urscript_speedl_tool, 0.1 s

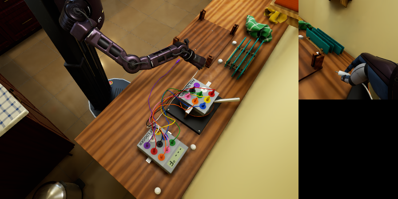R 286 820 649, 27 94 20, 90 -17 -39, 2, tips 15 28 105, 14 49 106, 5 37 55, -9 35 49, -18 34 44. Base. Camera 942, -1 89 46, 100 2 0

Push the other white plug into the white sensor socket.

speedl(in_tool([-0.048, 0.015, -0.100, -0.07, -0.52, -0.52]), a=5)
rq_move(255)
set_thumb([0.000, 0.000, 0.000])
set_index([0.000, 0.000, 0.000])
set_middle([0.000, 0.000, 0.000])
set_ring([0.000, 0.000, 0.000])
set_little([0.000, 0.000, 0.000])
set_base([0.000, 0.000, 0.00])
